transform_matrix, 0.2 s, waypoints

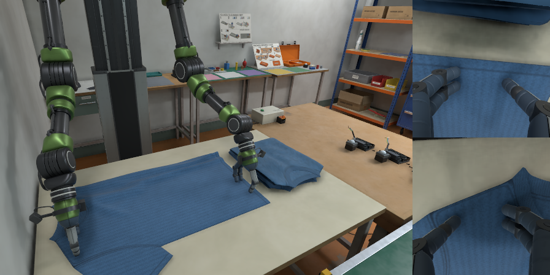R 599 -265 19, -2 -3 -100, -99 -11 2, 59, tips 0 -39 146, 12 38 147, -12 38 147. L 560 338 21, -2 0 -100, 100 6 -2, 60, tips 0 39 146, 12 -38 147, -12 -38 147. Base. Camera 1237 -155 623, -81 39 -44, 42 91 2
right matrix: 0.107 -0.994 -0.015 0.599 -0.994 -0.107 -0.033 -0.265 0.031 0.019 -0.999 0.019; gripper: 0.059; thumb: 0.000 -0.039 0.146; index: 0.012 0.038 0.147; middle: -0.012 0.038 0.147
left matrix: -0.060 0.998 -0.022 0.560 0.998 0.060 -0.003 0.338 -0.002 -0.022 -1.000 0.021; gripper: 0.060; thumb: 0.000 0.039 0.146; index: 0.012 -0.038 0.147; middle: -0.012 -0.038 0.147
base: 0.000 0.000 0.000

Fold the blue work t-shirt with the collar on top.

right matrix: 0.107 -0.994 -0.012 0.598 -0.994 -0.107 -0.033 -0.265 0.031 0.016 -0.999 0.015; gripper: 0.060
left matrix: -0.059 0.998 -0.022 0.558 0.998 0.059 -0.002 0.338 -0.001 -0.022 -1.000 0.016
